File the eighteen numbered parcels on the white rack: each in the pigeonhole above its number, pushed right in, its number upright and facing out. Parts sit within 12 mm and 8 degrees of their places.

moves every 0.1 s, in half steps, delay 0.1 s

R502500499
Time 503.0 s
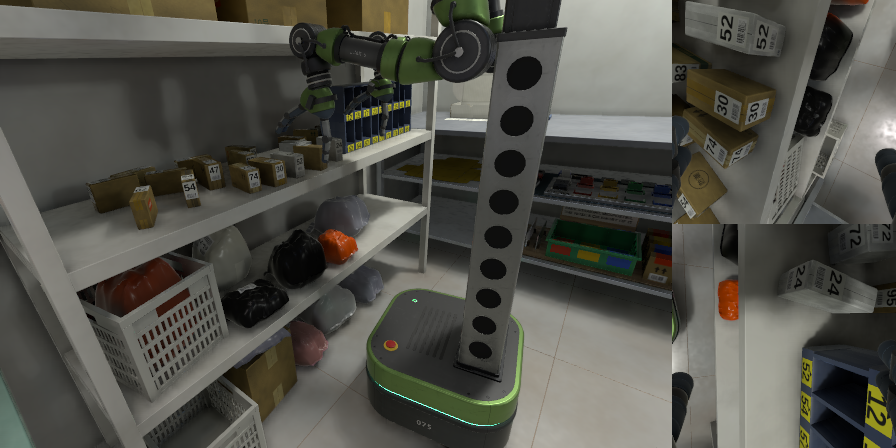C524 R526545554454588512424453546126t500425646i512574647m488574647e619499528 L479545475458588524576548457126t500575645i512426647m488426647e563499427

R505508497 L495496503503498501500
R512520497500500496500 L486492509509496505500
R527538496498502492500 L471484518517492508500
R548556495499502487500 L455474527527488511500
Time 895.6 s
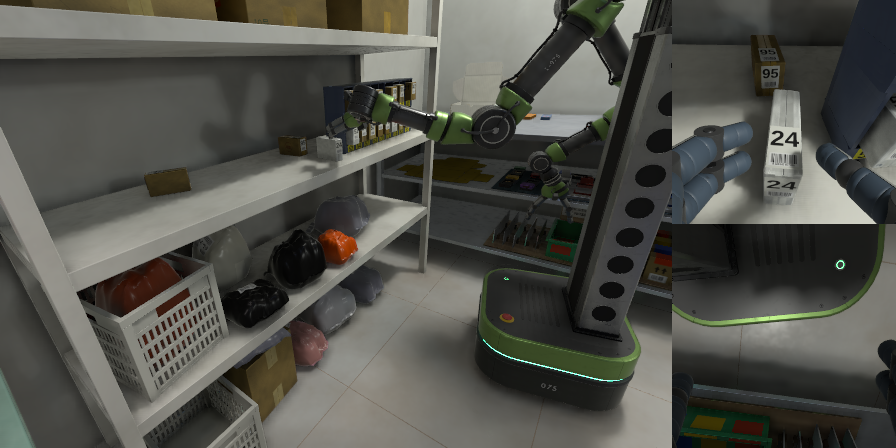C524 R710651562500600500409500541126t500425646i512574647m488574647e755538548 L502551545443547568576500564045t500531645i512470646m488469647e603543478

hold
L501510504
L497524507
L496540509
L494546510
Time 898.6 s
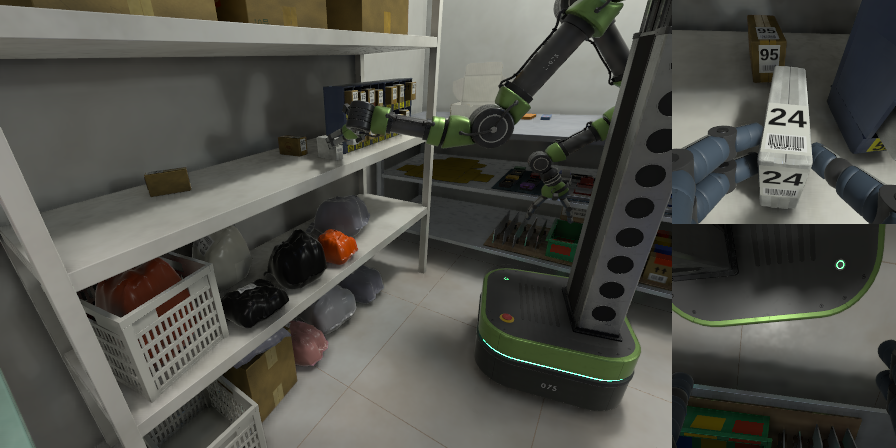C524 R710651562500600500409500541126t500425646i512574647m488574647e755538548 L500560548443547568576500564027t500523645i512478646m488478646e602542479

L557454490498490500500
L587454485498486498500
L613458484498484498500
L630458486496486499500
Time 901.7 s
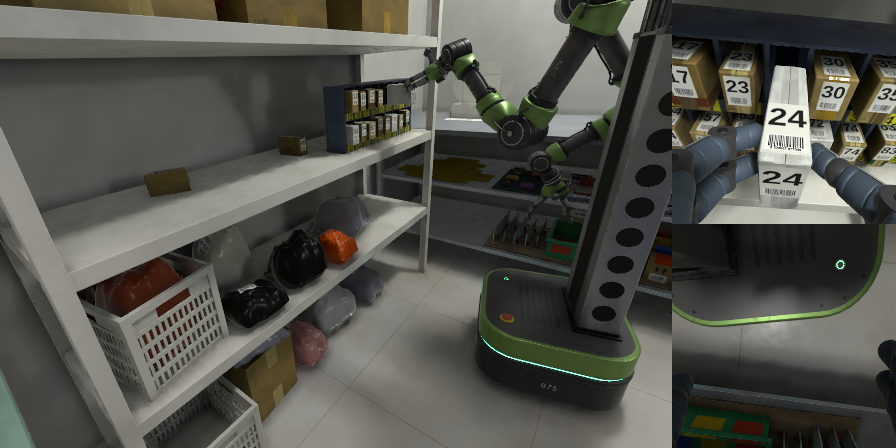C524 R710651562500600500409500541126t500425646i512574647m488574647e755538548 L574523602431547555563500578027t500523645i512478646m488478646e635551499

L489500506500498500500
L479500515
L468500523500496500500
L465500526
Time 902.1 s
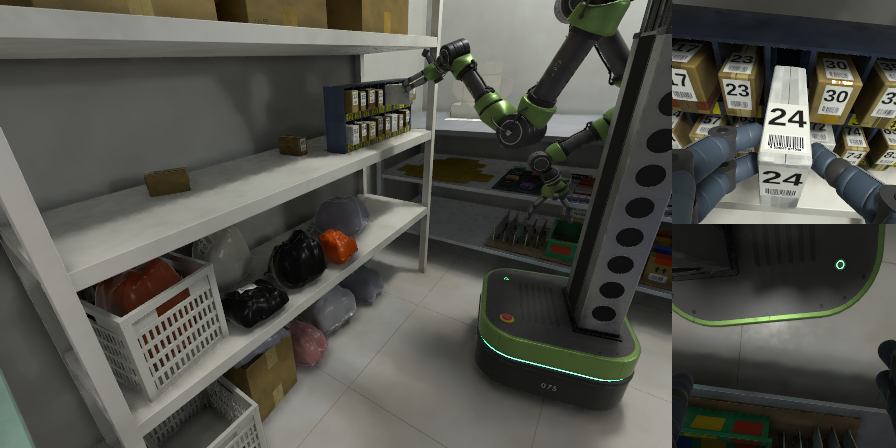C524 R710651562500600500409500541126t500425646i512574647m488574647e755538548 L572523603431547555562500578027t500523645i512478646m488478646e634550500

L461498529
L461500529
L459500529
L459502529
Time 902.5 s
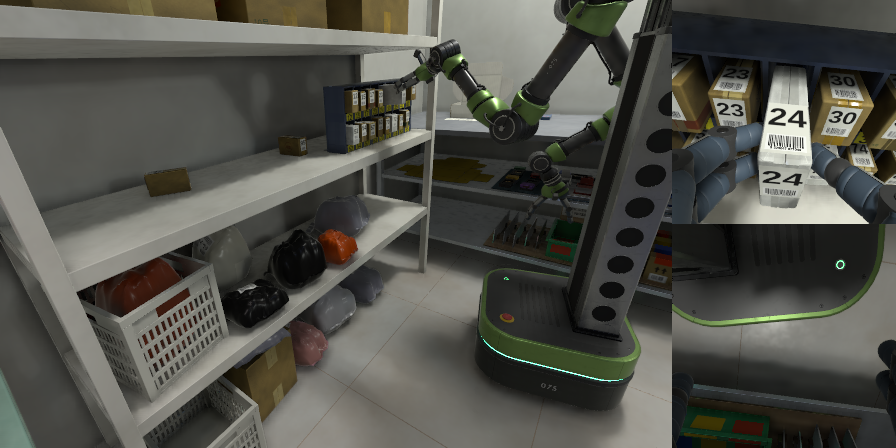C524 R710651562500600500409500541126t500425646i512574647m488574647e755538548 L566523608430547554561500579027t500523645i512478646m488478646e631548504

L458504532
L460506531
L463508528
L470506523
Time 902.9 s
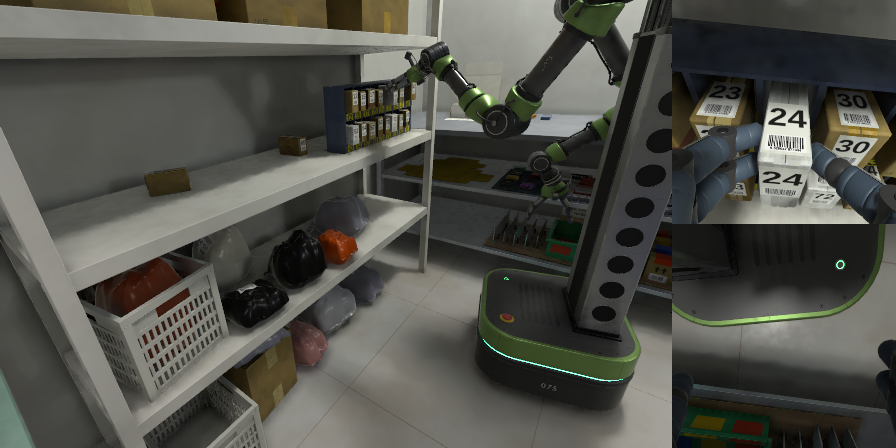C524 R710651562500600500409500541126t500425646i512574647m488574647e755538548 L558524614430547554561501579027t500523645i512478646m488478646e627544509

L481504514
hold
hold
hold
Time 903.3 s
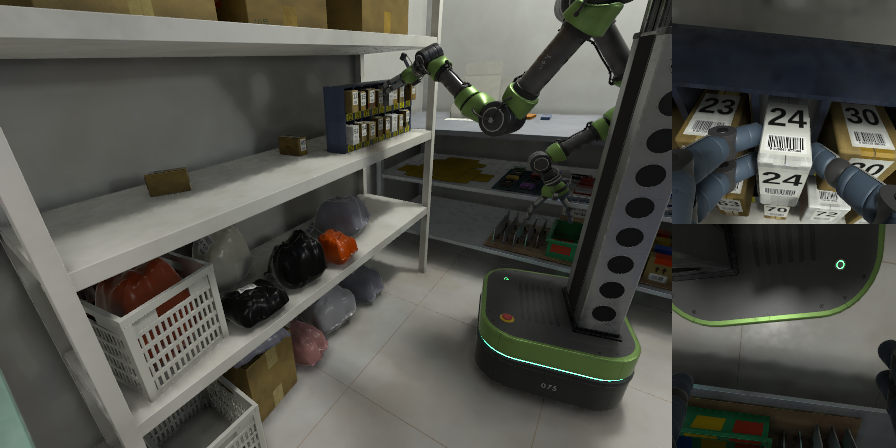C524 R710651562500600500409500541126t500425646i512574647m488574647e755538548 L555525616430547554561500579027t500523645i512478646m488478646e624542511

hold
L500500498
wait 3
Lt500495499i500505499m500505499
Lt500499500i500501500m500501500
Lt500501500i500499500m500499500
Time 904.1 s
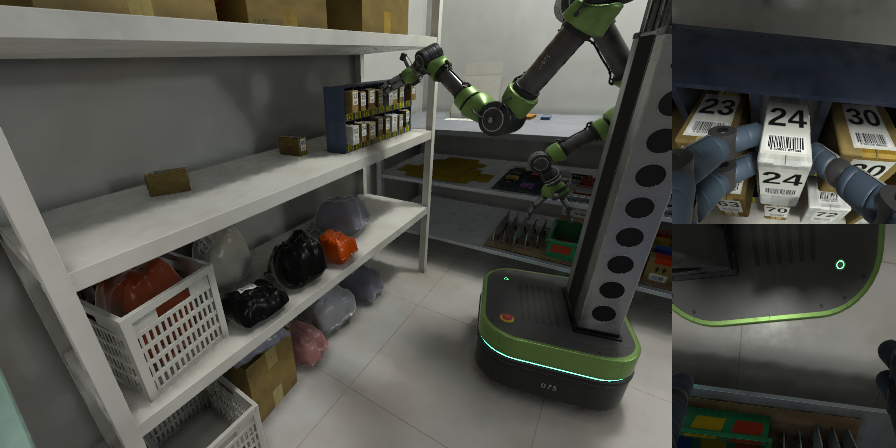C524 R710651562500600500409500541126t500425646i512574647m488574647e755538548 L555525616430547554561500579028t500523645i512478646m488478647e624542511

Lt500502500i500497500m500497500
Lt500502500i500497500
Lt500502500
hold
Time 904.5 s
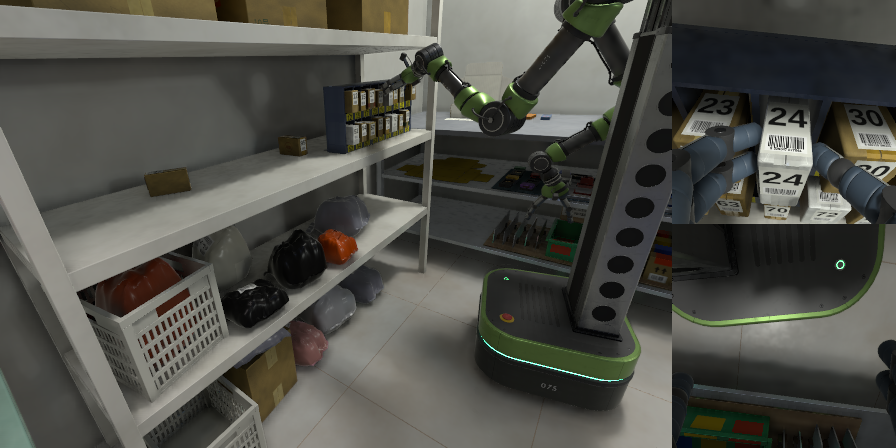C524 R710651562500600500409500541126t500425646i512574647m488574647e755538548 L555525616430547554561501579032t500525645i512477646m488475647e624542511

Li500497500
L503500495
L512500489
L522500481t500499500i500497501
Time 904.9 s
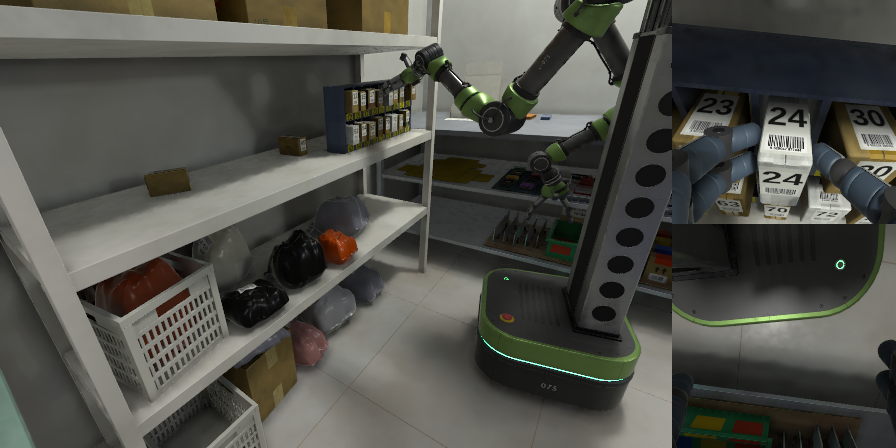C524 R710651562500600500409500541126t500425646i512574647m488574647e755538548 L555525616430547554561501579034t500526645i512476646m488475647e624542511

L534500470
L542498466i500499500
L538498469t500501500m500499500
L531500481
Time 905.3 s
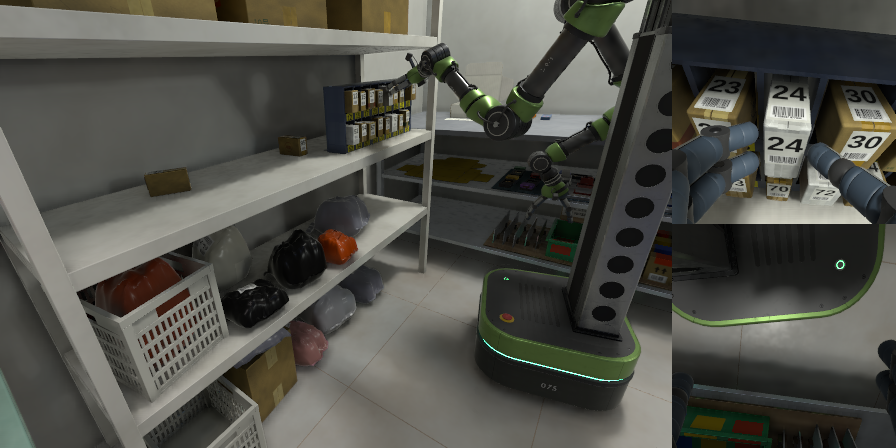C524 R710651562500600500409500541126t500425646i512574647m488574647e755538548 L561525612430547554561500579034t500525645i512473647m488475647e627545508

L525504503
L525510519t500501500m500499500
L523512530
L515510530t500501501
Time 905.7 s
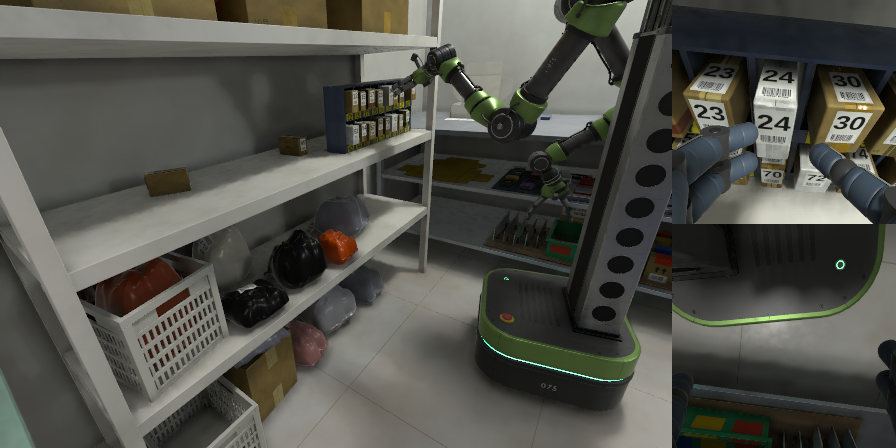C524 R710651562500600500409500541126t500425646i512574647m488574647e755538548 L565526613430547554561500579036t500527645i512474646m488474647e630547506

L500506529
L487500525
L478498521
L479498515
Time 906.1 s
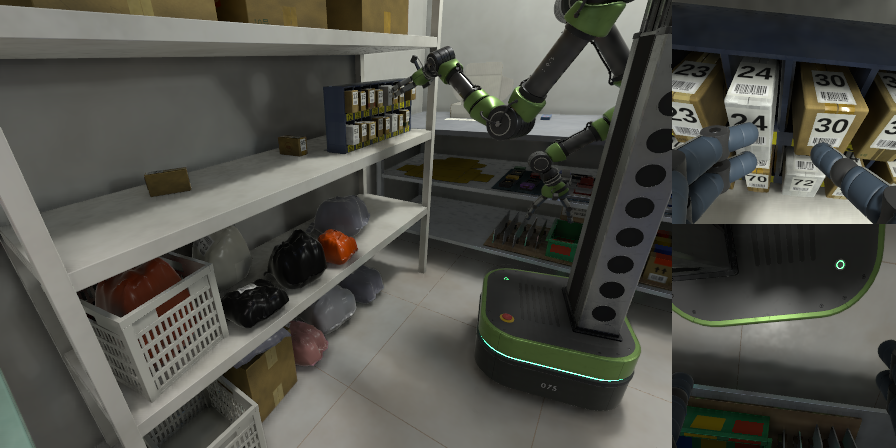C524 R710651562500600500409500541126t500425646i512574647m488574647e755538548 L565527617430547554561501579037t500528646i512474646m488474647e630545509

L485500507
hold
L496498501
Li500499501
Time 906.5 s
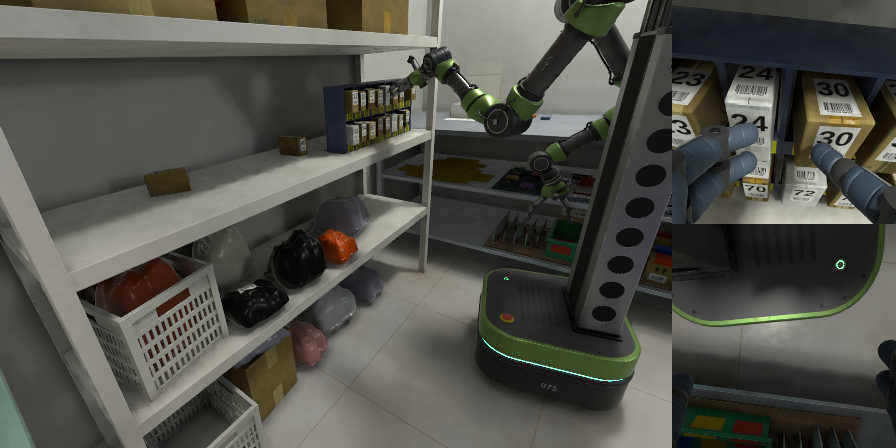C524 R710651562500600500409500541126t500425646i512574647m488574647e755538548 L563527619430547554561500579037t500528646i512474646m488474647e628544511

L498498500500500500500
hold
hold
L510498490t500502500i500498502m500497500
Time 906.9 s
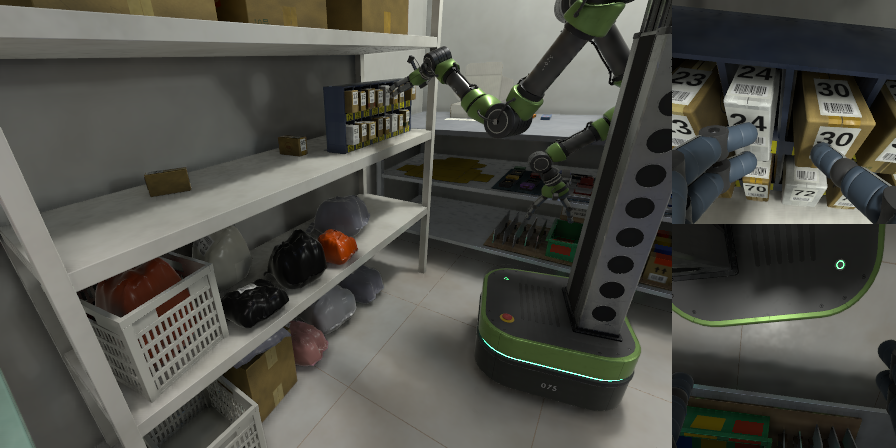C524 R710651562500600500409500541126t500425646i512574647m488574647e755538548 L563527619430547553561500580037t500528646i512473646m488474647e629544511

L522500477t500511500i500488502m500489500
L528504451502500500500t500512500i500486501m500488500
L527506425i500490499
L515512390502498502500i500496499
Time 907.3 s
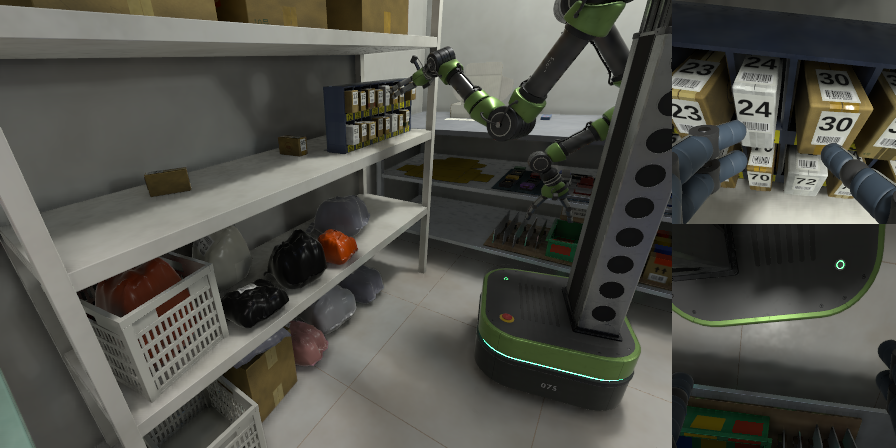C524 R710651562500600500409500541126t500425646i512574647m488574647e755538548 L565527616430547554561500579053t500535646i512465648m488466647e630546508

L503516364502496502500i500500499
L493520344
L485522337500494500500
L480522334500492500500
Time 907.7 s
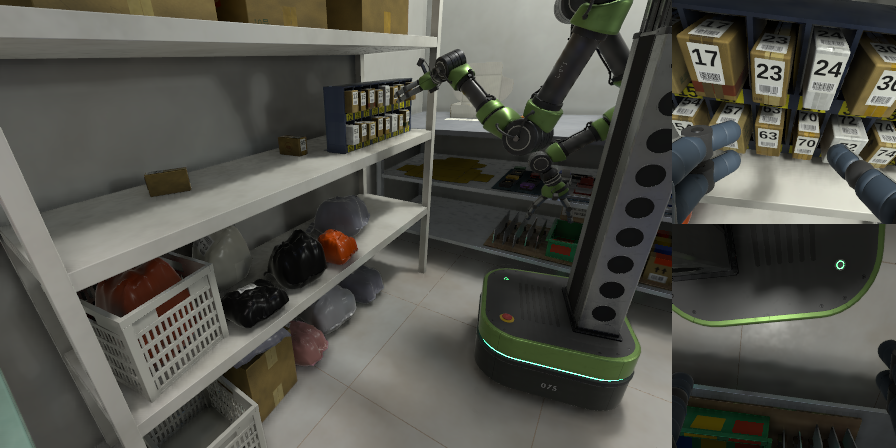C524 R710651562500600500409500541126t500425646i512574647m488574647e755538548 L566530592429546553560499580061t500540646i512461647m488462647e636553493

L478522333500490502500
L476524333500490502500
L476524333500490502500
L475522336500488500500
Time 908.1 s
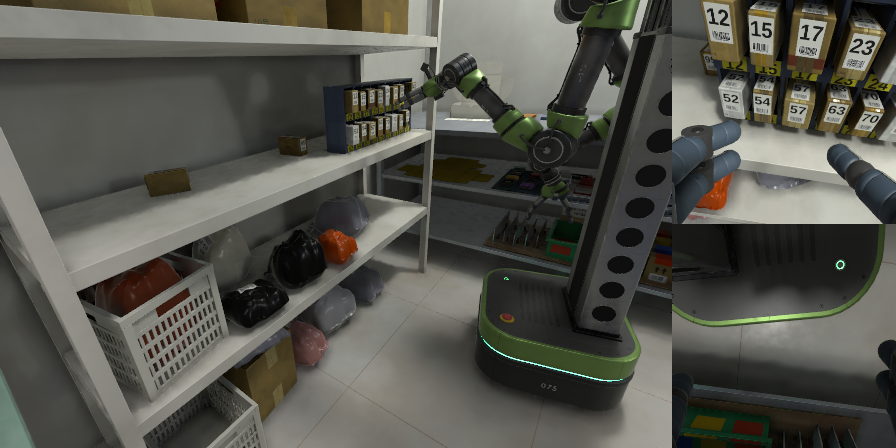C524 R710651562500600500409500541126t500425646i512574647m488574647e755538548 L563534565426545550556499583061t500540646i512462647m488462647e645558476

L476522342498486500500
L479520357498486502500
L482518379498488502500
L486514409
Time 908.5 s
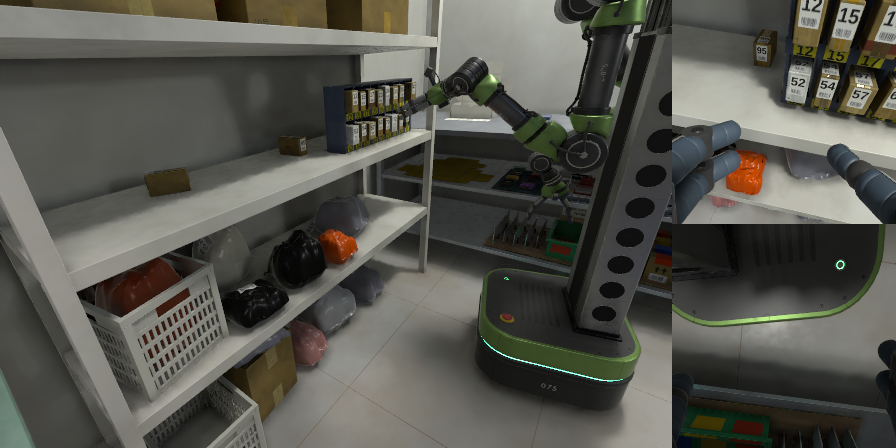C524 R710651562500600500409500541126t500425646i512574647m488574647e755538548 L559537541423545545551500586061t500540646i512462647m488462647e656559465

L490510437498494500500
L494506464
hold
L499500496500498500500
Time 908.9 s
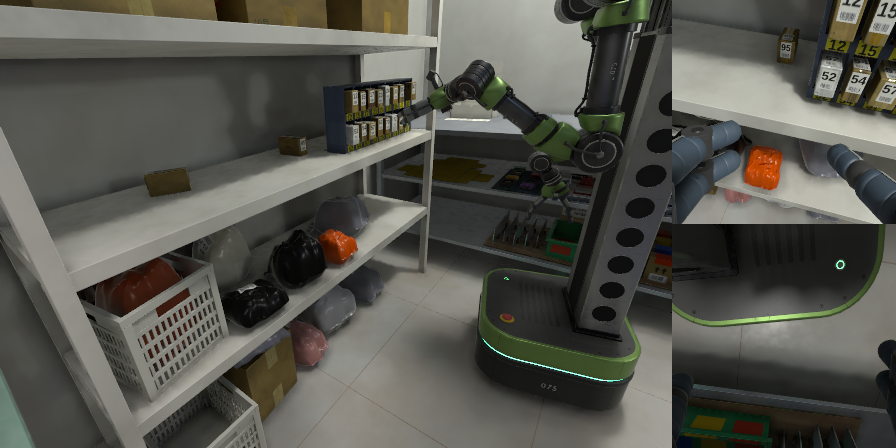C524 R710651562500600500409500541126t500425646i512574647m488574647e755538548 L557539529421545542547500588061t500540646i512462647m488462647e662558464

hold
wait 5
L500500502
hold
hold
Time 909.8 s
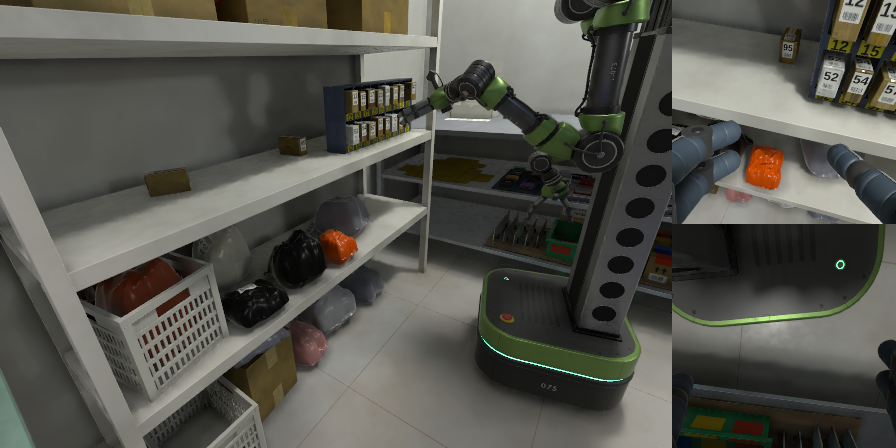C524 R710651562500600500409500541126t500425646i512574647m488574647e755538548 L557540528421545542547500588061t500540646i512462647m488462647e663558464

hold
B500500499
B502504492
B506511480
B511519464
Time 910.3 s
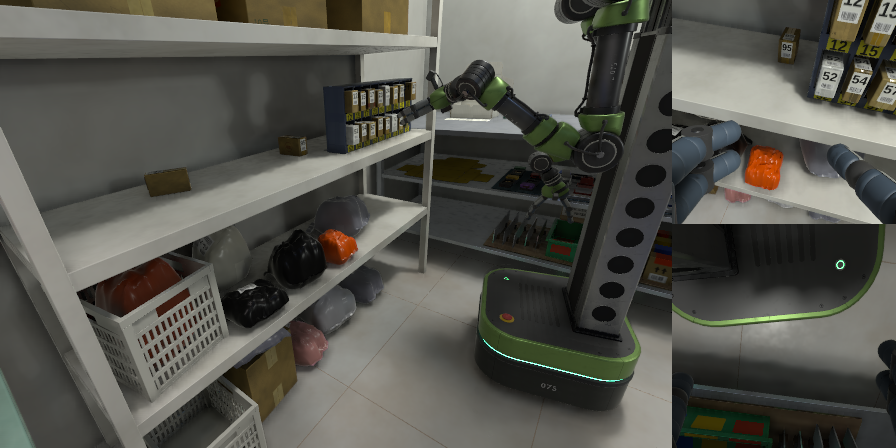C524 R710651562500600500409500542126t500425646i512574647m488574647e755538547 L557539529421545542547501588061t500540646i512462647m488462647e662558463

B516526450
B520531438
B522535430
B524538424
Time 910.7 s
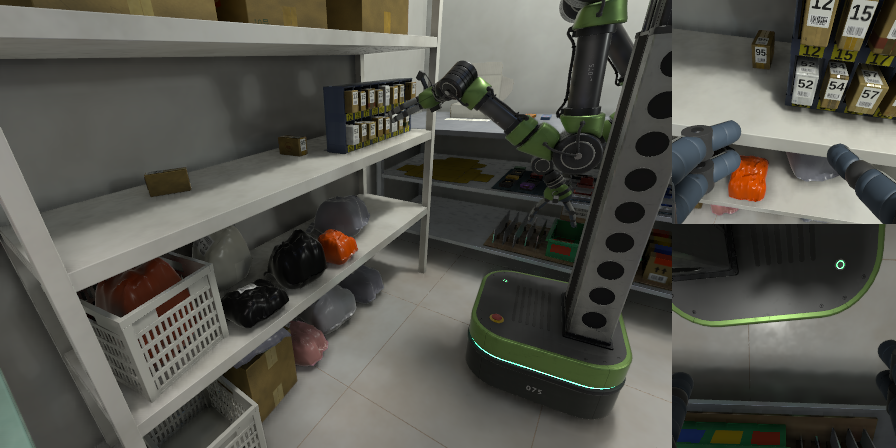C524 R708651555500600500414500551126t500425646i512574647m488574647e750538533 L553539538426544550556501583061t500540646i512462647m488462647e647558462

B525539422
B524538424
B522535430
B519531438
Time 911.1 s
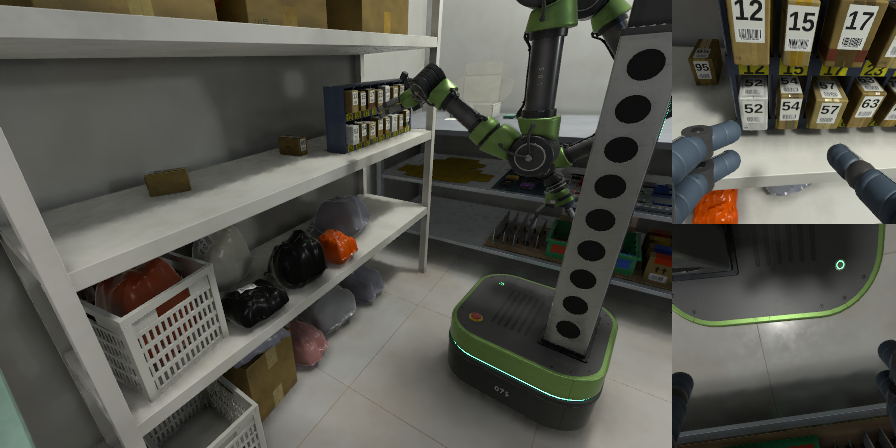C524 R701651540500600500429500570126t500425646i512574647m488574647e738538511 L546540561440545567574500567061t500540646i512462647m488462647e622558464

B516525449
B512518462
B507511477
hold
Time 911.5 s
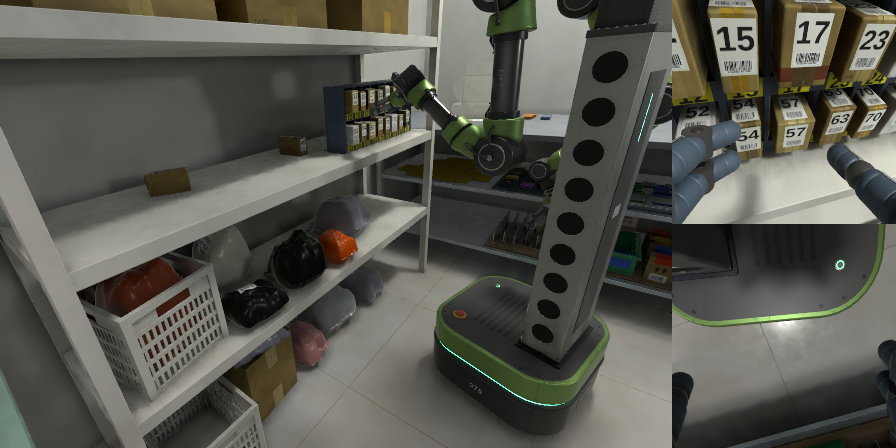C524 R694650532500600500440500580126t500425646i512574647m488574647e727538498 L544540576451545575584500555061t500540646i512462647m488462647e605558468

hold
hold
hold
hold
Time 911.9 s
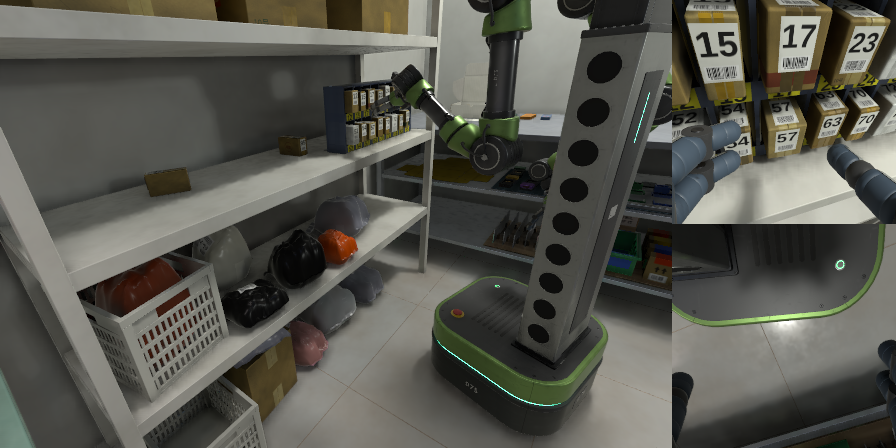C524 R694651531500600500441500581126t500425646i512574647m488574647e726538496 L545539578452545576585501553061t500540646i512462647m488462647e604558469

hold
L485506489
L471510477501498499500
L446518455504494499500
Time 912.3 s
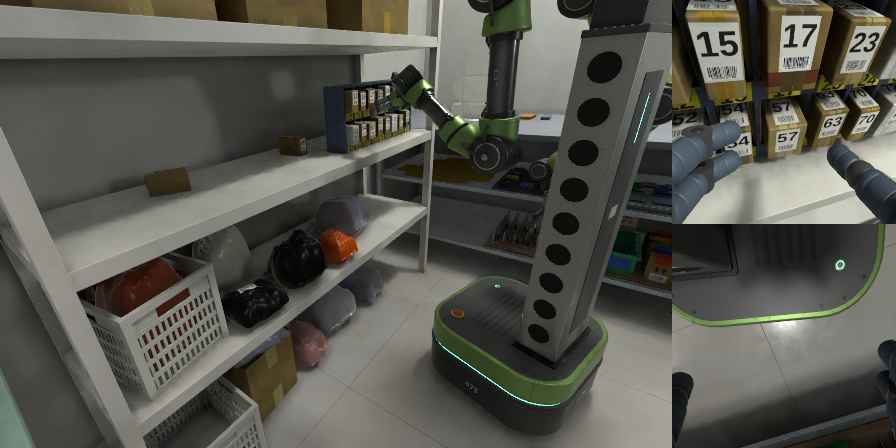C524 R694651531500600500441500581126t500425646i512574647m488574647e726538496 L544540578452545576585500553061t500540646i512462647m488462647e604558469

L424522437504490499500
L399522421506488500500
L384518416506486500500
L371516423504486502500
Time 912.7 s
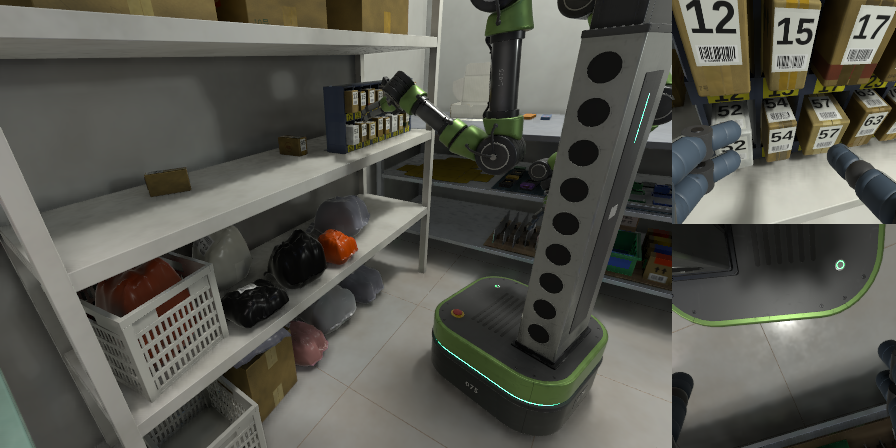C524 R694651531500600500441500581126t500425646i512574647m488574647e726538496 L533543568449543575582498557061t500540646i512462647m488462647e607558469

L365512434504484504500
L362510452503484506500
L361510472503484506500
L360512500504482504500
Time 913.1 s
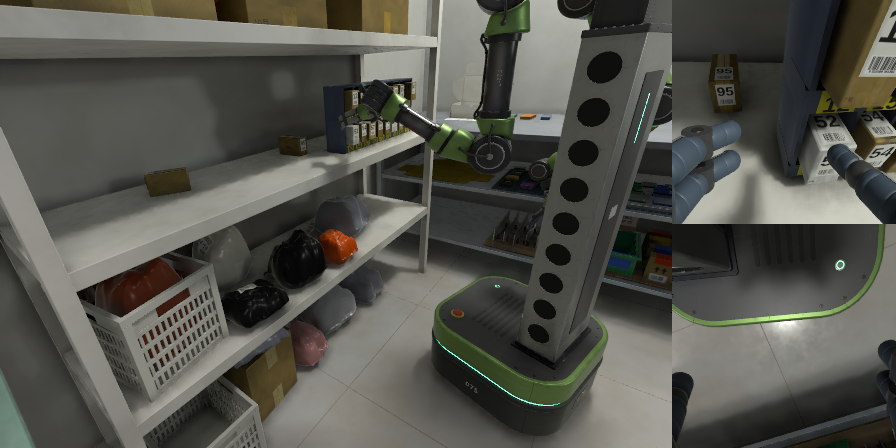C524 R694651531500600500441500581126t500425646i512574647m488574647e726538496 L514545558444541572578498562061t500540646i512462647m488462647e601559475

L361514526504480504500
L367518553504478504500
L379520572501476504500
L401522581501476504500
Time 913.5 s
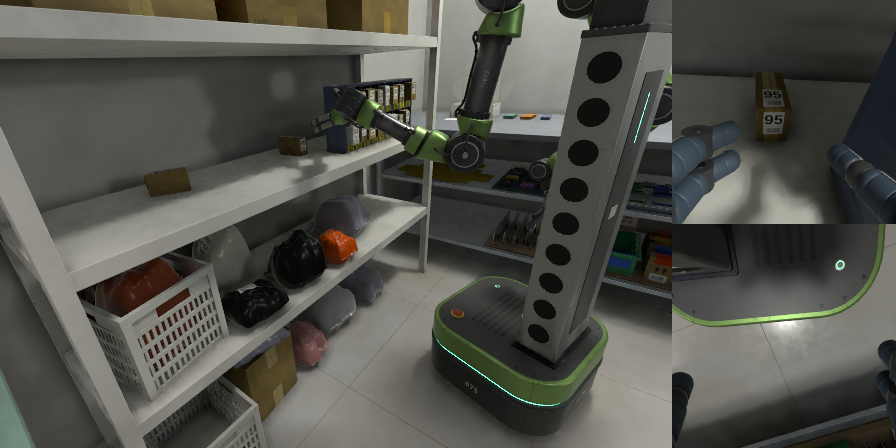C524 R694651531500600500441500581126t500425646i512574647m488574647e726538496 L490547557436537567572498570061t500540646i512462647m488462647e586558481

L424524577501478504500
L449522563501482504500
L468518545500488503500
L486510526500494503500
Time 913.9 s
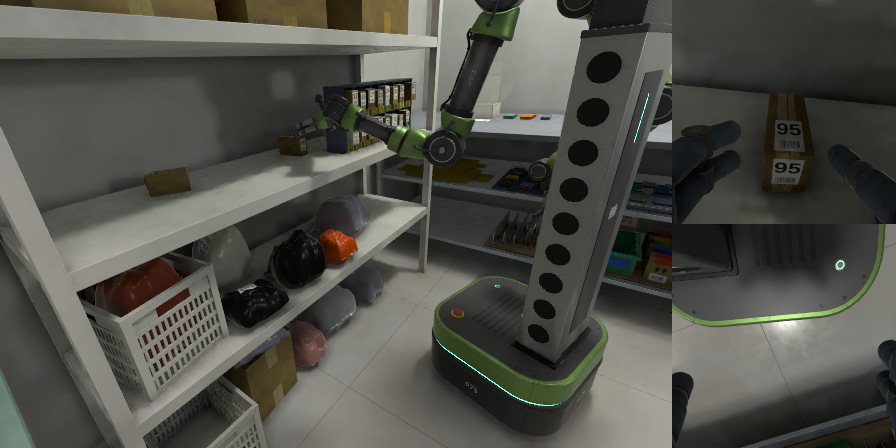C524 R694651531500600500441500581126t500425646i512574647m488574647e726538496 L471552571426535558561499579061t500540646i512462647m488462647e576555487

hold
hold
hold
hold
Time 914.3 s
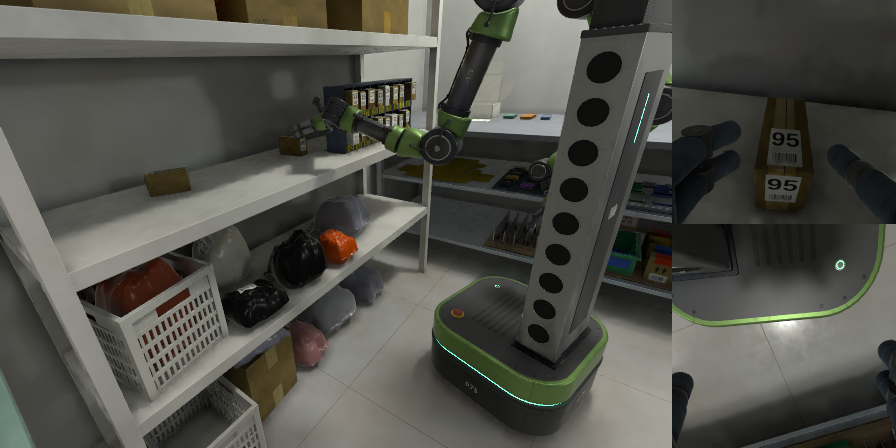C524 R694651531500600500441500581126t500425646i512574647m488574647e726538496 L469553574424534556559500581061t500540646i512462647m488462647e574555489

hold
L503498500
L504498499
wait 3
L497512503
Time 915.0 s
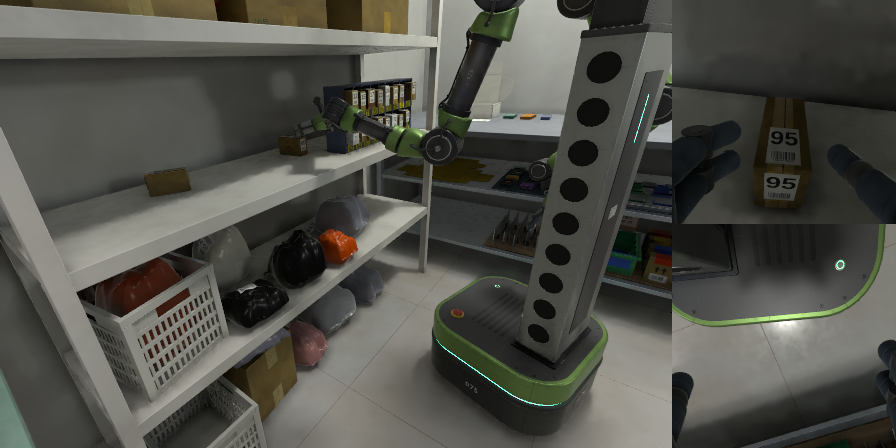C524 R694651531500600500441500581126t500425646i512574647m488574647e726538496 L470553574424534556559500581061t500540646i512462647m488462647e575555489

L494526505
L491542508
L491546508
L491546508
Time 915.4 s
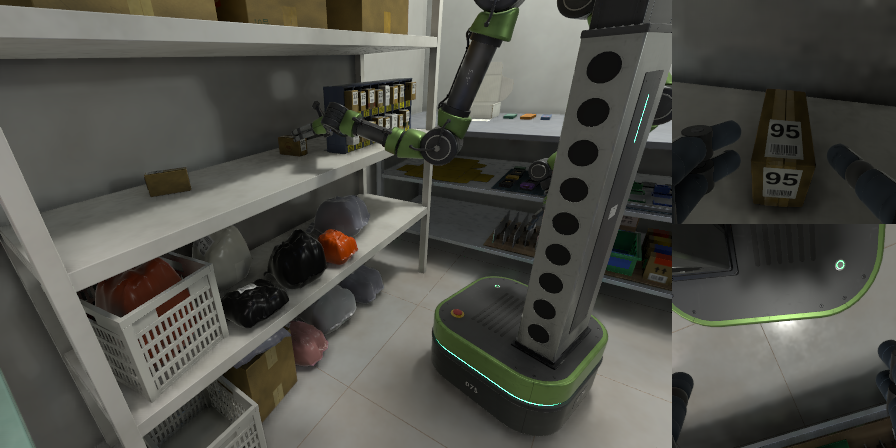C524 R694651531500600500441500581126t500425646i512574647m488574647e726538496 L469557575424534556559500581061t500540646i512462647m488462647e574555489

L493538507
L496524504
L499512501
hold
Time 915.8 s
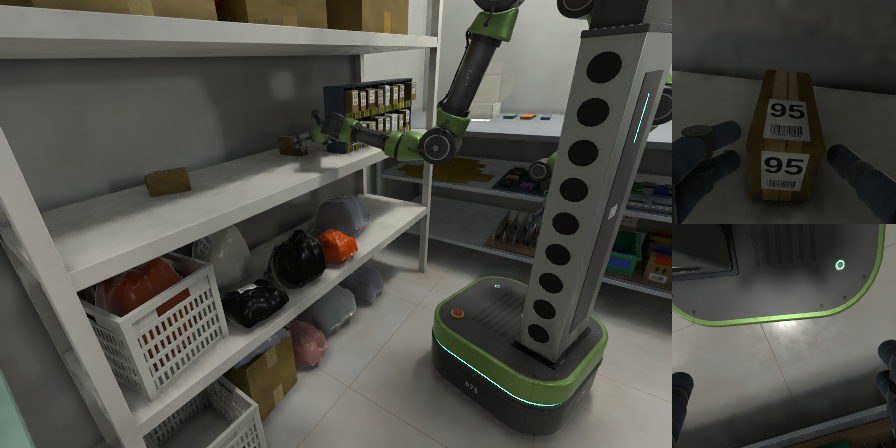C524 R694651531500600500441500581126t500425646i512574647m488574647e726538496 L467564576424534556559500581061t500540646i512462647m488462647e574555490

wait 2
Lt500496500i500504500m500504500
L501498499t500495500i500505500m500505500
Li500505500m500505500
Lt500495500i500505500m500505500
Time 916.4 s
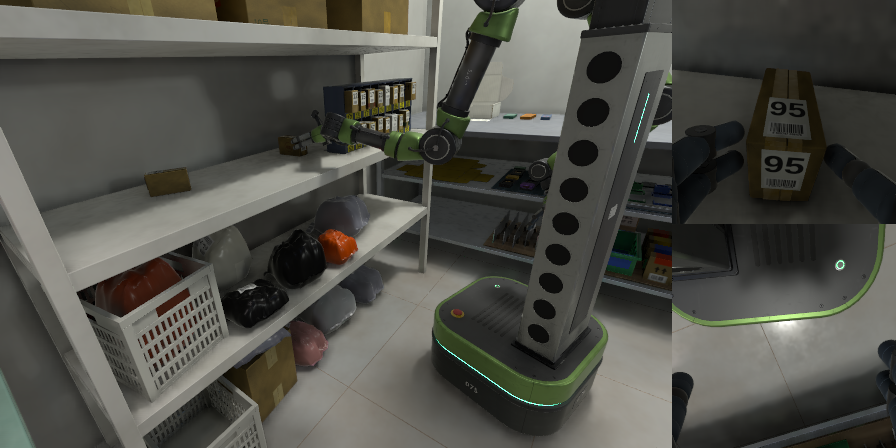C524 R694651531500600500441500581126t500425646i512574647m488574647e726538496 L467564576424534556559500581055t500536646i512465647m488465647e574555490

Lt500495500i500505500m500505500
Lt500494500i500505500m500505500
Lt500494500i500505500m500505500
Lt500497499i500502499m500502499
Lt500492498i500506499m500506499
Lt500488497i500509498m500509498
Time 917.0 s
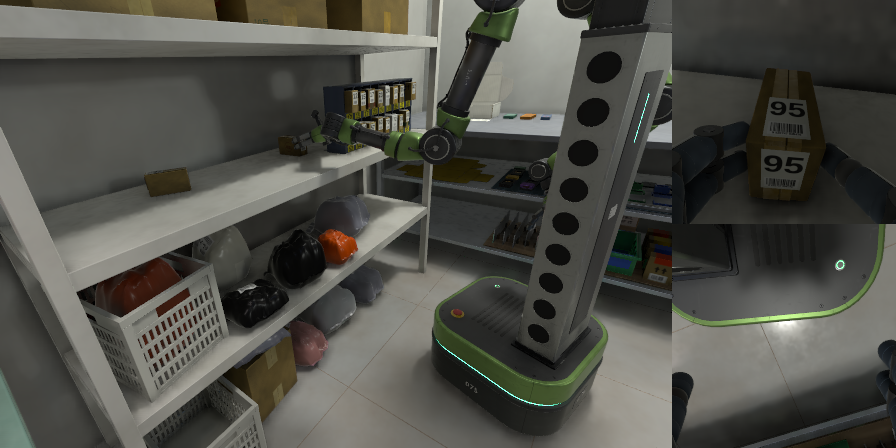C524 R694651531500600500441500581126t500425646i512574647m488574647e726538496 L467564576424534556559500581046t500532646i512469647m488469647e574555490

Lt500487497i500510498m500510498
Lt500487497i500511498m500511498
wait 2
L501482499500498500500
L504468496
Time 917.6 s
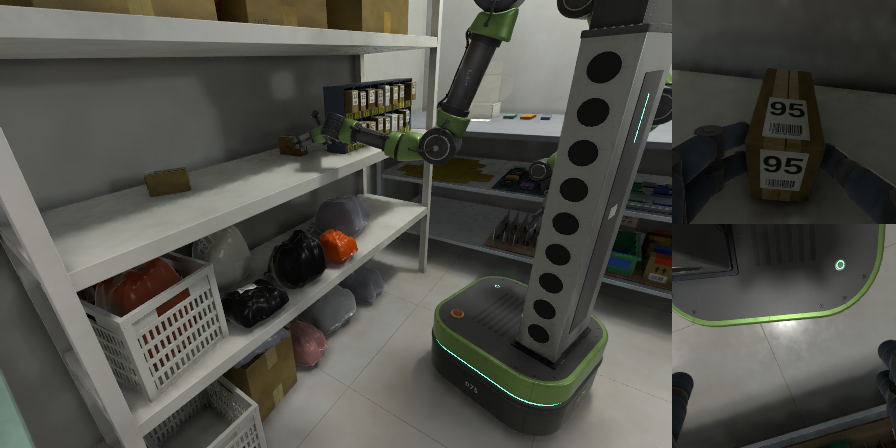C524 R694651531500600500441500581126t500425646i512574647m488574647e726538496 L467564576424534556559500581044t500531645i512470647m488469647e574555490

L511456488500494500500
L523456474499492501500
L541460452499484501500
L561462434497480503500
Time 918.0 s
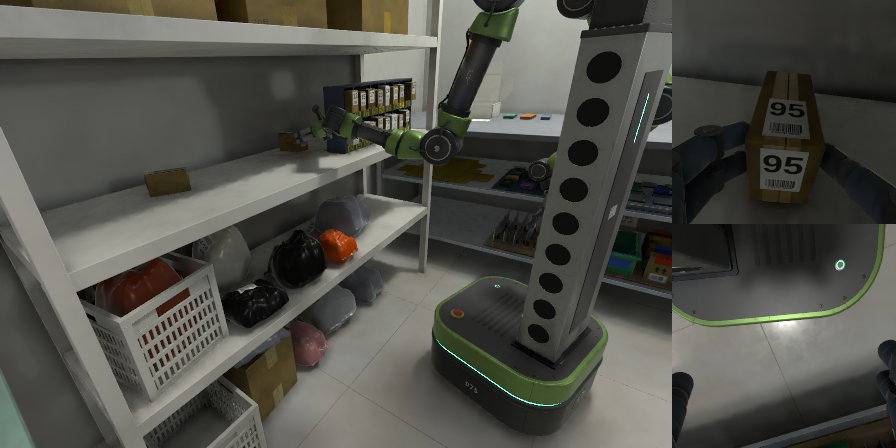C524 R694651531500600500441500581126t500425646i512574647m488574647e726538496 L468560575423534554558500582044t500531645i512470647m488469647e575555489

L581466419496474501500
L595470417496474501500
L601476424496474501500
L604482436494476503500
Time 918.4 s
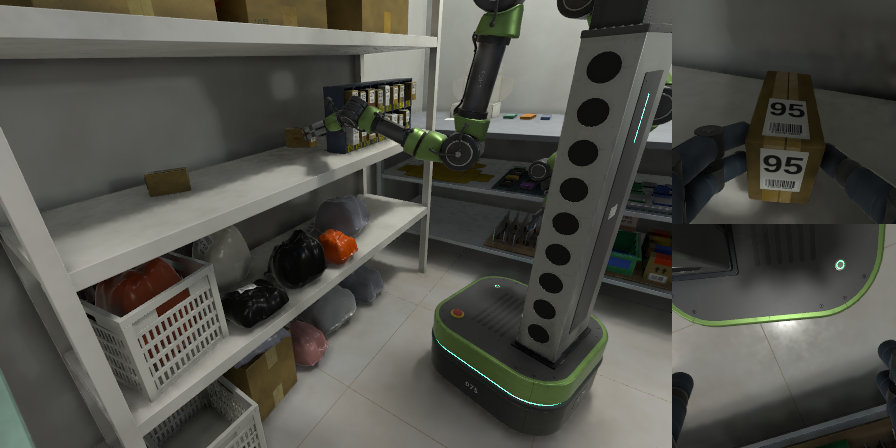C524 R694651531500600500441500581126t500425646i512574647m488574647e726538496 L480553562416535542546502589044t500531645i512470647m488470647e589558481

L607486449494476503500
L617490459494478503500
L629494470496482504500
L640496479497486506500
